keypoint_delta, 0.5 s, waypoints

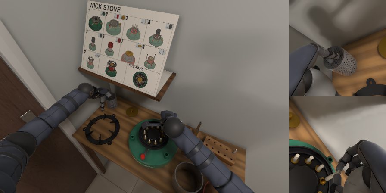R 94 609 382, 1 100 10, 6 -10 99, 0, tips 18 36 106, 19 55 108, 6 44 68, -10 41 61, -22 40 55. L -237 639 565, 0 100 0, -22 0 -98, 94, tips 15 8 124, 24 -102 126, 6 -102 126, -10 -40 66, -22 -39 60. Base. Camera 771, 0 72 69, 100 0 0

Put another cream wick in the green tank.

R499541498t500501500i500498499m500500500r500500501l500500500 L500500500501500504499500496t500500500i500500500m500499500r499500500l500500500 B500500500
